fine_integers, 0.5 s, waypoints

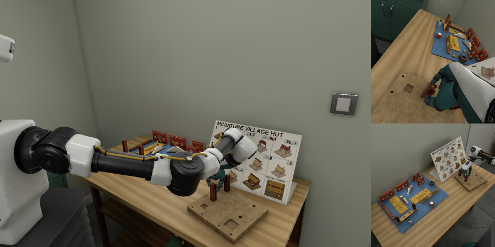R 341 -583 94, -19 17 -97, 69 72 -1, 18, tips 15 23 124, 15 70 125, 7 43 71, -10 40 64, -22 39 58. Base. Camera -487 -585 665, 94 12 -33, 11 -99 -5
34141,-58288,9449,-10860,-26905,-1256,1795,1517,2343,12447,1533,6968,12520,655,4308,7133,-1017,4029,6359,-2152,3926,5759,0,0,0

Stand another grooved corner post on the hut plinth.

34217,-58260,10835,-10861,-26906,-1252,1805,1548,2297,12455,1524,7023,12528,655,4314,7377,-1016,4029,6559,-2125,3910,5922,7,5,0
